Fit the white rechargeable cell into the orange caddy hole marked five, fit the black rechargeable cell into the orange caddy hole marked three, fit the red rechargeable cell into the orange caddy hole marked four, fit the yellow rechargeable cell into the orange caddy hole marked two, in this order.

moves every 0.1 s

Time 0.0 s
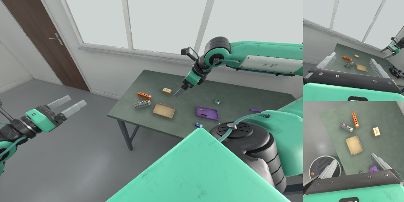C545 R542579353474591533557487581110e642529297 L430569324551508586584477451110e368620211

R500499499500500500460 L500499499
R496502500500498501460
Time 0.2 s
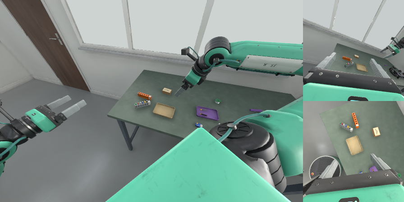C545 R542579353473591533557487581096e642529298 L430568324551508585584477451110e368620211

R490505503500496502460
R482511509499492503460
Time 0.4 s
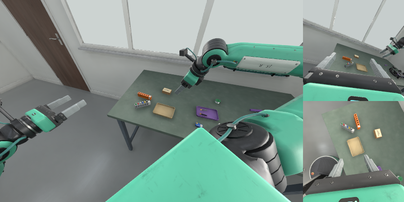C545 R539580355470590531554489583057e641531300 L430568324551508586584477451110e368620211

R474516514499488505460
R469520517499485507478
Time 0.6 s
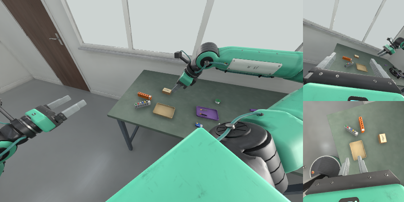C545 R533585358464589527546492589024e640536307 L430569324551508586584477452110e368620211

R467521517499484507500
R466521517499484507500
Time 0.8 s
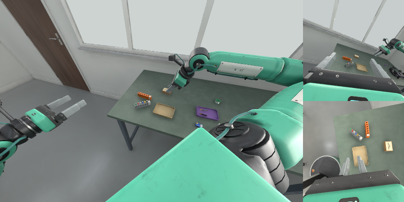C545 R526589363456587521535495594024e637543315 L430569324551508586584477452110e368620211

R465521517499484508500
R465521517499484508500
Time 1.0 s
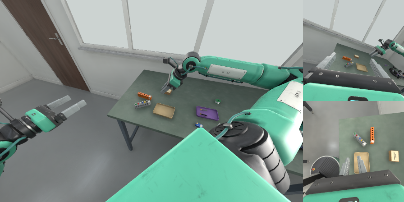C545 R518594367449585514523497597024e634552323 L430568324551508586584477452110e368620211

R466520517499484507500
R466521517499484507500
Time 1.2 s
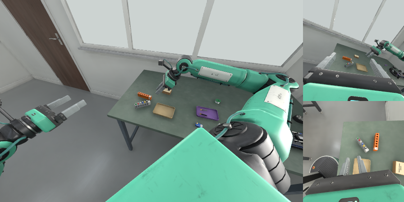C545 R511599371443582507511499599024e629563330 L430568324551508586584477452110e368620211

R466522516499484507500
R466523516499484507500
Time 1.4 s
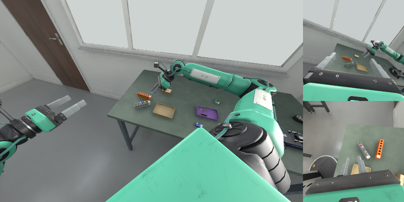C545 R503604375438579499498500600024e622573335 L430568324551508586584477452110e368620211

R467524516499484507500
R468525516499484507500
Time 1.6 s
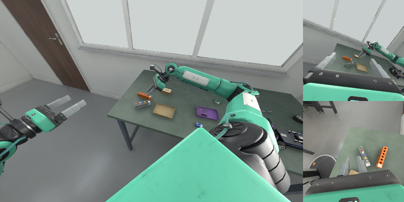C545 R496609379435575490486501599024e615582340 L430568324551508586584477452110e368620211

R469527516499485507500
R470531515500488506500
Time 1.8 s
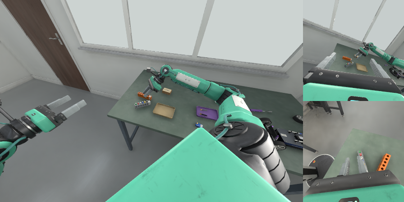C545 R490616383433572482475501597024e607590343 L430568324551508586584477452110e368620211

R472534514500492504500
R479532510
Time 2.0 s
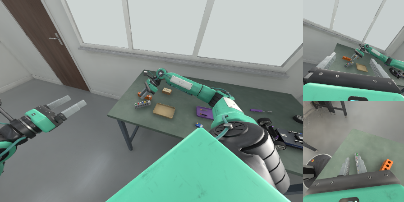C545 R484623386432570478470501595024e599596345 L430568324551508586584477452110e368620210

R488529505
R496520502501500500500
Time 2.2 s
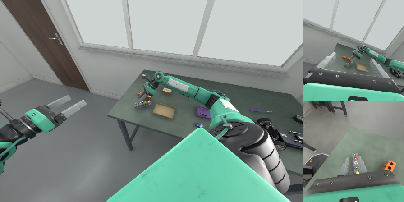C545 R482630387432570478470501595024e596600346 L430568324551508586584477451110e369620210

R499509500
hold
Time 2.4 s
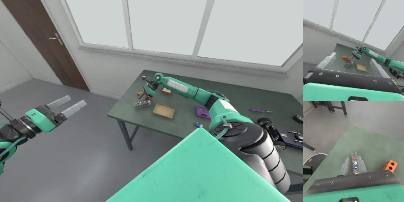C545 R482631388432570478470500595024e595601346 L430568324551508586584477451110e368620211

R501500499
hold
hold
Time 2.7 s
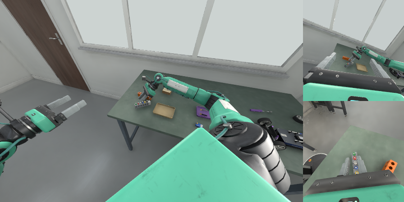C545 R482631388432570479470500595024e595601346 L430568324551508586584477451110e368620211

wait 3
R500498498
hold
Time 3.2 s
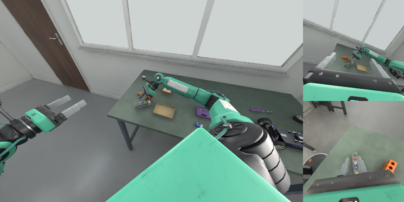C545 R482631388432570479470500595024e596601346 L430568324551508586584477451110e368620211

hold
hold
R499504499
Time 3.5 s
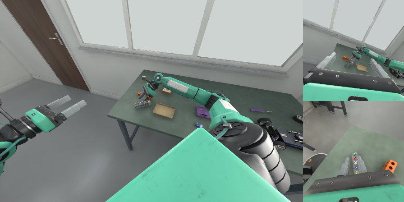C545 R482631388432570479470500595024e596601346 L430568324551508586584477451110e368620211

R498510499
R498514499
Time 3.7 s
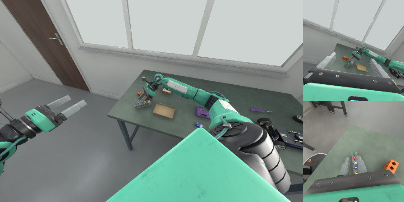C545 R482633388432570478470500595024e595602345 L430568324551508586584477451110e368620211

R499515499
R500511499
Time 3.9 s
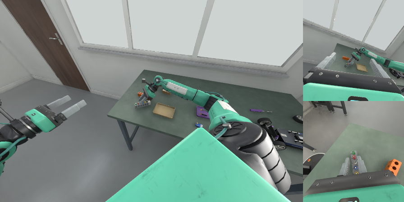C545 R481637388432570478470500595024e595603345 L430568324551508586584477451110e369620211

R500505499
R500501499
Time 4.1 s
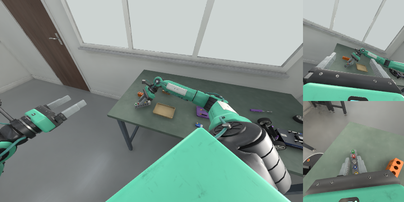C545 R481638388432570478470500595024e594604345 L430568324551508586584477451110e368620211

hold
hold
R500499499501500500476
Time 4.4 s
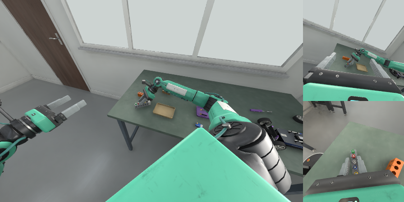C545 R481638388432570479470500595024e594604345 L430568324551508586584477451110e368620211

hold
hold
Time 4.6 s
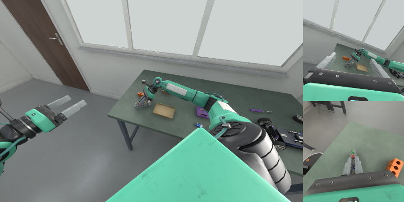C545 R481638388432570479470499595009e595604345 L430568324551508586584477451110e368620211

hold
R500497499
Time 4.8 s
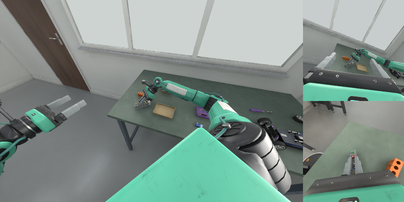C545 R481638388432570479470499595009e595604345 L430568324551508586584477451110e368620211

R500490499
R500482499
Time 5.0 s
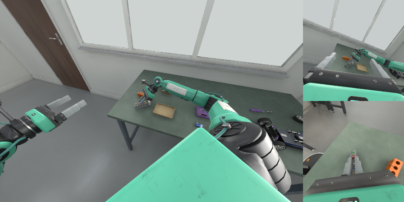C545 R481637388432570479470499595009e595603345 L430568324551508586584477451110e368620210

R500476499
R500471500
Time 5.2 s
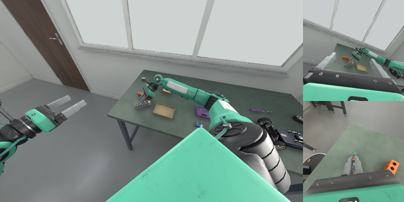C545 R481632388432570479470499595009e595601346 L430568324551508586584477451110e368620211

R503465507500504500500
R508462517500509501500
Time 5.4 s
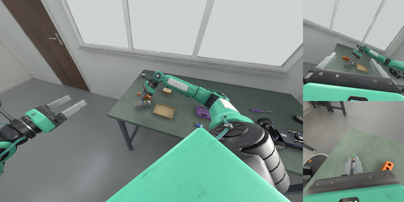C545 R482625389432570481472499596009e596599347 L430568324551508586584477451110e369620211

R514471531500513501500
R518485543500516500500
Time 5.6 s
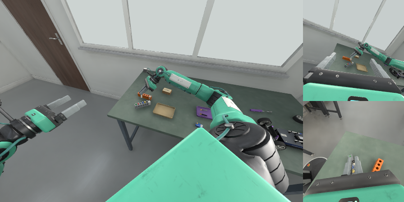C545 R485618396429570487482499598009e597596347 L430568324551508586584477451110e369620211

R519504546500516500500
R517517541500515500500
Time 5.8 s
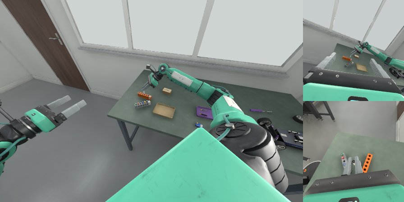C545 R489619406429570495493500600009e598595347 L430568324551508586584477451110e368620211

R512525527500511500500
R506526512 L500499498
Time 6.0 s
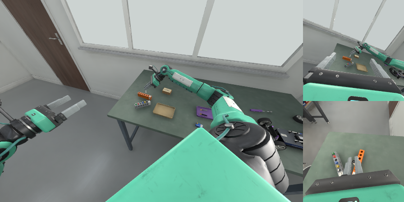C545 R492624412428570501502500600009e598596346 L430569324551508586584477451110e368620210

R502518503501502500500
R500507499
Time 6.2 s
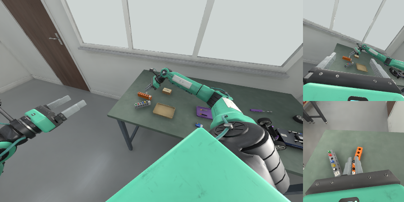C545 R493629414428570503504500600009e598597346 L430568324551508586584477451110e368620210

R500501498
hold
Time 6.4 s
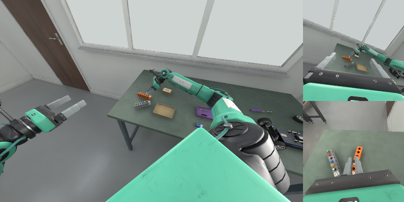C545 R493629414428570503504500600009e598598346 L430568324551508586584477451110e368620210

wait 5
R499499499
hold
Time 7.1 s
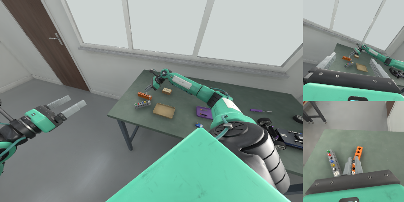C545 R493629414428570503504500600009e598598346 L430568324551508586584477451110e368620210

hold
hold
R500499498501500499500
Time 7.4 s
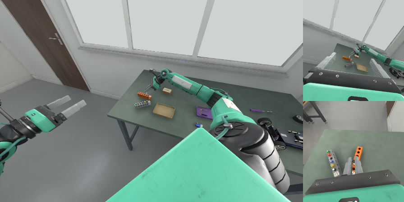C545 R493629414428570503504500600009e598598346 L430568324551508586584477451110e368620210

R499501498501500497500
R498503498501500497500
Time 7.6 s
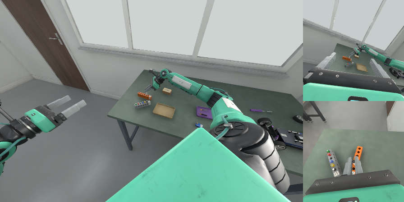C545 R492630414430571504504499600009e598597346 L430568324551508586584477451110e368620210

R499504498
R500504498
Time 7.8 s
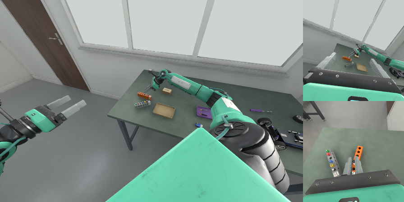C545 R492631413431572504504498600009e597598346 L430569324551508586584477451110e369620210

R500503498
R500504499
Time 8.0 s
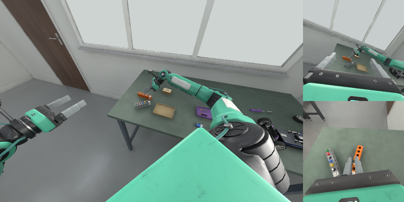C545 R492632413430572504504498600009e597598346 L430568324551508586584477451110e368620210

R500504499
R500504499
